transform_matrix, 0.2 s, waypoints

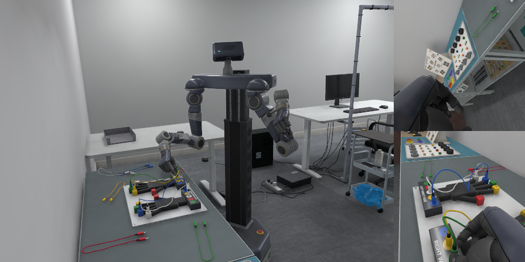R 443 -127 837, -8 55 -83, 98 19 4, 0, tips 14 36 124, 16 58 125, 7 44 64, -10 43 57, -22 41 51. L 319 447 1075, 20 61 -77, -95 31 0, 12, tips 15 -28 124, 15 -66 125, 7 -44 74, -10 -40 66, -22 -39 59. Base. Camera 1618 767 1451, -82 -52 -25, -53 85 -4
right matrix: -0.180 0.981 -0.076 0.443 0.813 0.192 0.550 -0.127 0.554 0.037 -0.832 0.837; gripper: 0.000; thumb: 0.014 0.036 0.124; index: 0.016 0.058 0.125; middle: 0.007 0.044 0.064; ring: -0.010 0.043 0.057; little: -0.022 0.041 0.051
left matrix: -0.234 -0.952 0.196 0.319 -0.729 0.305 0.613 0.447 -0.644 0.001 -0.765 1.075; gripper: 0.012; thumb: 0.015 -0.028 0.124; index: 0.015 -0.066 0.125; middle: 0.007 -0.044 0.074; ring: -0.010 -0.040 0.066; little: -0.022 -0.039 0.059
base: 0.000 0.000 0.000

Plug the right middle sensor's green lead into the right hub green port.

right matrix: -0.178 0.981 -0.078 0.443 0.812 0.192 0.551 -0.127 0.555 0.034 -0.831 0.829; gripper: 0.001; thumb: 0.016 0.050 0.120; index: 0.019 0.044 0.121; middle: 0.007 0.045 0.063; little: -0.021 0.041 0.051
left matrix: -0.234 -0.952 0.196 0.319 -0.728 0.305 0.614 0.447 -0.644 0.001 -0.765 1.075; index: 0.016 -0.065 0.126; ring: -0.010 -0.041 0.066; little: -0.021 -0.039 0.058
base: 0.000 0.000 0.001
